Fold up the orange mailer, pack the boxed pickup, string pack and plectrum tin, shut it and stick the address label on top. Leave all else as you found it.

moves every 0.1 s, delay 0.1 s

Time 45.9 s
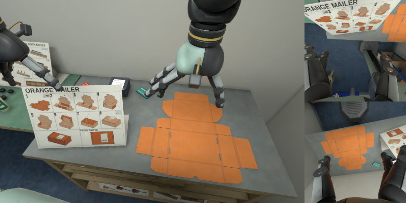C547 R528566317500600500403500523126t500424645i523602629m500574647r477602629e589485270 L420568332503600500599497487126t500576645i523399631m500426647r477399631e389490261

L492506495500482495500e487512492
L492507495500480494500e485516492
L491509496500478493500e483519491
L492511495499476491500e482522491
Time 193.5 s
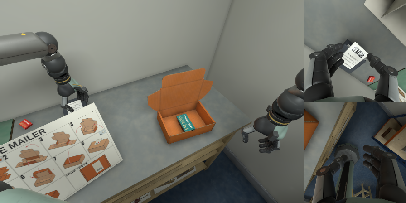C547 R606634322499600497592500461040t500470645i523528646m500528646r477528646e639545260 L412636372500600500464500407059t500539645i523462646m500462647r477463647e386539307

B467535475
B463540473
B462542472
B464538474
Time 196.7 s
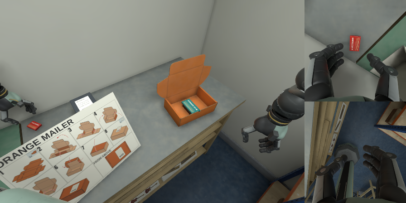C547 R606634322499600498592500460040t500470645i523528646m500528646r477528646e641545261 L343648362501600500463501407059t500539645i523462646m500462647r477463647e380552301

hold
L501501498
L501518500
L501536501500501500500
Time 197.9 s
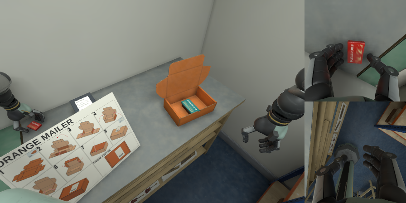C547 R606634322499600498592500460040t500470645i523528646m500528646r477528646e639545262 L342667364500600501463501407060t500539644i523462646m500462646r477462646e386565308

hold
Lt500499500i500502500m500502500r500501500
Lt500495500i500505500m500505500r500505500
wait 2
Li500505500m500505500r500505500
Li500505500
Lt500500501m500505500r500505500
Li500505500
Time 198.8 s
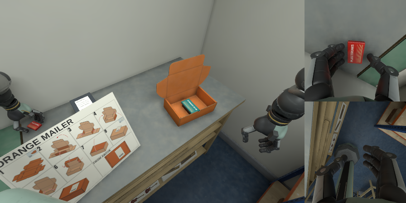C547 R606634322499600498592500460040t500470645i523528646m500528646r477528646e639545262 L343667364500600501463501407056t500540644i523466646m500465646r477465646e386565308

Lm500505500r500505500
Li500505500m500505500
Lr500505500
Li500505500m500505500
Li500505500r500505500
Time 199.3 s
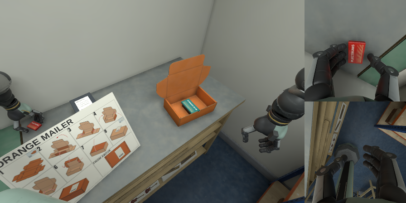C547 R606634322499600498592500460040t500470645i523528646m500528646r477528646e639545262 L343667364500600501463501407053t500541645i523471646m500470646r477469646e386565308

Lm500505500
Li500505500m500505500r500505500
hold
Li500505500m500505500r500505500
hold
Li500505500m500505500r500504500
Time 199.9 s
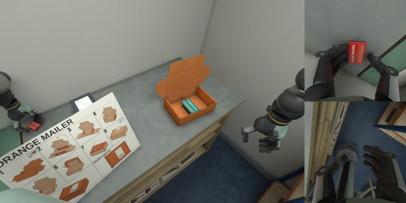C547 R606634322499600498592500460040t500470645i523528646m500528646r477528646e639545262 L343667364500600501462501407049t500541645i523475646m500474646r477473646e386565308

Lr500504500
Li500504500m500504500r500504500
Li500505500m500504500r500504500
Lm500504500r500504500
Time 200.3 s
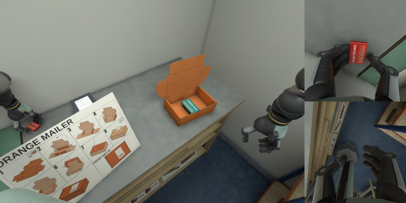C547 R606634322499600498592500460040t500470645i523528646m500528646r477528646e640545262 L343667364500600501462501407046t500541645i523478646m500477646r477476646e386565308

Li500505500m500504500r500504500
Lm500504500r500504500
Li500505500m500504500r500504500
Lm500504500r500504500
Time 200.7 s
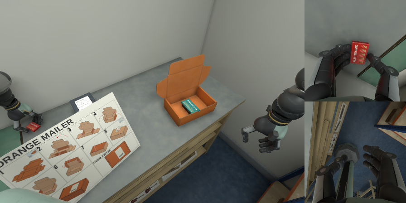C547 R606634322499600498592500460040t500470645i523528646m500528646r477528646e640545262 L343667364500600501462501407042t500540645i523482646m500481646r477480646e386565308

Li500505500m500504500r500504500
Lm500504500r500504500
Li500504500m500504500r500504500
Li500505500m500504500r500504500
Lm500504500r500504500
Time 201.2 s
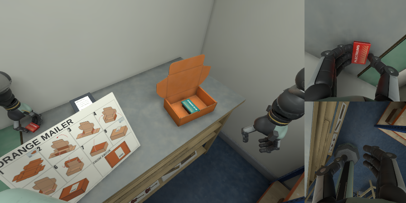C547 R606634322499600498592500460040t500470645i523528646m500528646r477528646e639545262 L343667364500600501462501407038t500541645i523486647m500485646r477484646e386565308

Li500502500m500505500r500504500
Lt500494499i500502499m500502499r500502499
Lt500483497i500507497m500507497r500507497
Lt500473494i500512495m500511495r500511495
Lt500471493i500513495m500512495r500512495
Lm500513495r500512495
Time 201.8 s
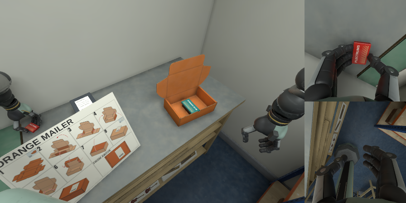C547 R606634322499600498592500460040t500470645i523528646m500528646r477528646e640545262 L343667364500600500463500407034t500539644i523488646m500487646r477486646e386565308

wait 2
L501491498
L502474498
L507461499501500499500
L518457500501501499500
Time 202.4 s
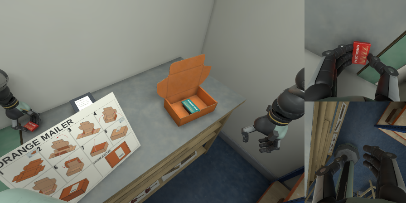C547 R606634322499600498592500461040t500470645i523528646m500528646r477528646e640545261 L344662363500600500463500407034t500538644i523487646m500486646r477486645e384560305

L533464501501503497500
L545474503500504496500
L550480506500504496500
L551481507500505496500
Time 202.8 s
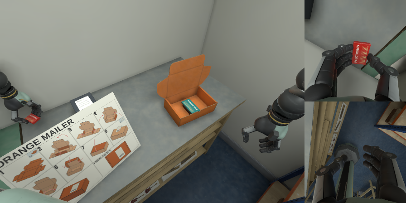C547 R606633322499600498592500460040t500470645i523528646m500528646r477528646e640545261 L356648365504600502459503409034t500538644i523487646m500486646r477486645e377552298

L550481505500506495500
L550481504500507495500
L551481504500507496500
L551481505500508497500
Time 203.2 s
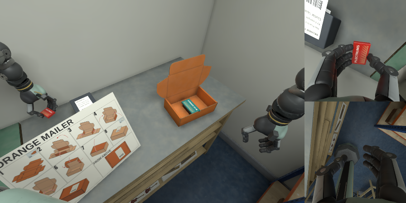C547 R606634322499600498592500461040t500470645i523528646m500528646r477528646e640545261 L379640368511599501452506413034t500538644i523487646m500486646r477486645e376549296

L552482506500509497500e510487513
L552483506500510496500e513485516
L552483506500512497500e515486518
L552484504499513498500e519486521
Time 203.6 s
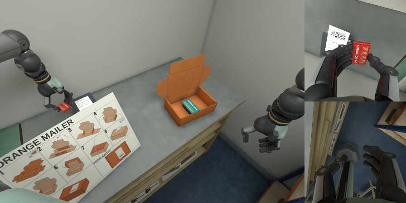C547 R606634322499600498592500460040t500470645i523528646m500528646r477528646e640545261 L401632371515599500441509420034t500538644i523487646m500486646r477486645e379545300

L552485504499515498500e521487522
L552486504500517498500e526484524
L553487504499519499500e531482526
L553489504499521500500e535485527
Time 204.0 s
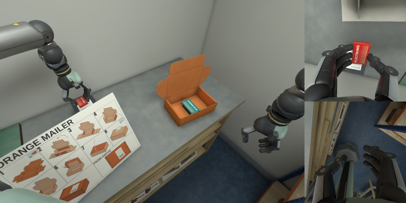C547 R606634322499600498592500460040t500470645i523528646m500528646r477528646e640545261 L425626373518598495424510436034t500538644i523487646m500486646r477486645e388538309

L554492502499524500500e540487528
L554494500498526501500e546488528
L555495497498527502500e550484525
L554497494499526503500e551484521
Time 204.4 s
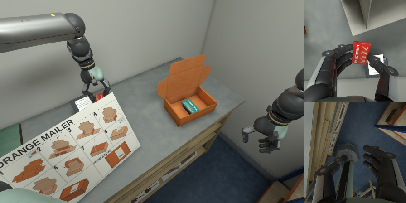C547 R606634322499600498592500460040t500470645i523528646m500528646r477528646e640545261 L448623375514598487406509466034t500538644i523487646m500486646r477486645e405532320

L554499489501523503500e545489516
L552501484502518503500i500514495r500513496
L550503481503513503500
L549505480504509503500
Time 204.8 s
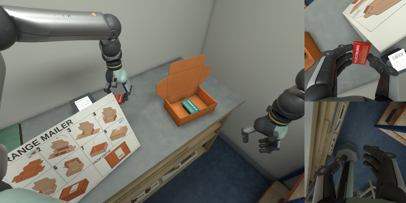C547 R606634322499600498592500460040t500470645i523528646m500528646r477528646e640545261 L471623371504599484400504500034t500538644i523487646m500486646r477485646e423527327

L549507478505506502500
L548508476505505501500e531501506
L547508476504504500500
L548508476503503500500
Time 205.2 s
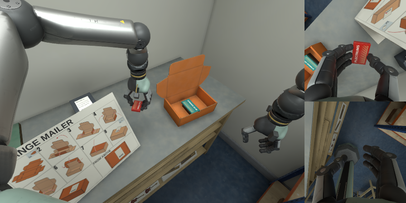C547 R606634322499600498592500460040t500470645i523528646m500528646r477528646e640545261 L493626362498600491401499512034t500538644i523487646m500486646r477485646e436527330

L547510476503503499500
L547510477504503499500
L546510477503503499500e539507500
L547510477503503498500e541507498
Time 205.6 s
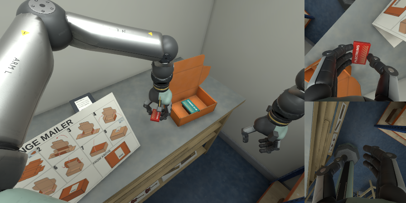C547 R606634322499600498592500460040t500470645i523528646m500528646r477528646e640545261 L515630352498600496401499516034t500538644i523487646m500486646r477485646e451530332

L547510477503503498500e541508496
L542509479502503498500
L525506487
L507502495
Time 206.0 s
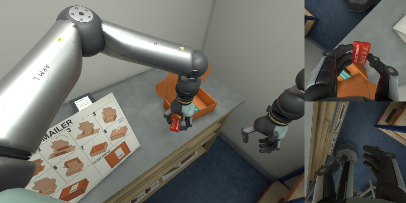C547 R606634322499600498592500460040t500470645i523528646m500528646r477528646e639545261 L536635342500600500402500521034t500538644i523487646m500486646r477485646e468533331

hold
L497498500500500499500
hold
L499499499 B501496503
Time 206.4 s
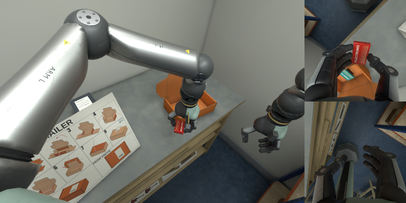C547 R606634322499600498592500461040t500470645i523528646m500528646r477528646e639545261 L538636341501600500402501521034t500538644i523487646m500486646r477485646e470534330

B503490509
B506482515
B509475520
B511468526
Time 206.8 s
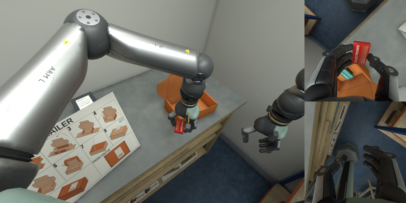C547 R606634322499600498592500460040t500470645i523528646m500528646r477528646e641545261 L538635341501600500402501521034t500538644i523487646m500486646r477485646e471534331

Li500515494r500514495 B514463531
B516458535
B518452540
B519447544
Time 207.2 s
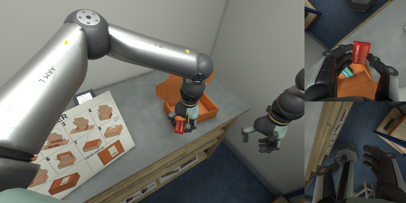C547 R606634322499600498592500460040t500470645i523528646m500528646r477528646e640545261 L538636341501600500402501521034t500538644i523487646m500486646r477485646e470534331

B521445546
B522443548
B523440551
B523439552
